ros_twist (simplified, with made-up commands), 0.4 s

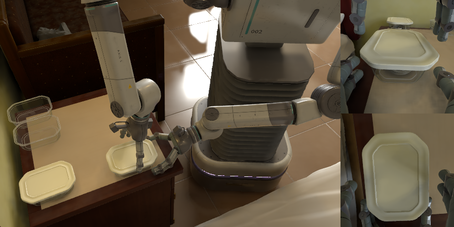R 435 -461 623, 9 -20 -97, -91 -42 0, 126, tips 0 -74 145, 12 72 147, -12 73 146. L 415 -406 572, 39 -89 -23, -91 -40 0, 115, tips 0 67 146, 12 -66 147, -12 -63 147. Camera 1012 -318 1424, -68 -2 -73, -4 100 1

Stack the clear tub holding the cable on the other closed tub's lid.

right_twist: {linear: {x: -0.003, y: -0.001, z: 0.004}, angular: {x: -0.23, y: -0.12, z: 0.02}}
right_gripper: {position: 0.126}
right_thumb: {thumb_x: 0.000, thumb_y: 0.000, thumb_z: 0.000}
right_index: {index_x: 0.000, index_y: 0.000, index_z: 0.000}
right_middle: {middle_x: 0.000, middle_y: 0.000, middle_z: 0.000}
left_twist: {linear: {x: -0.014, y: 0.084, z: 0.050}, angular: {x: 0.00, y: 0.00, z: 0.00}}
left_gripper: {position: 0.126}
left_thumb: {thumb_x: 0.000, thumb_y: 0.008, thumb_z: -0.001}
left_index: {index_x: 0.000, index_y: -0.006, index_z: -0.002}
left_middle: {middle_x: 0.000, middle_y: -0.007, middle_z: -0.001}
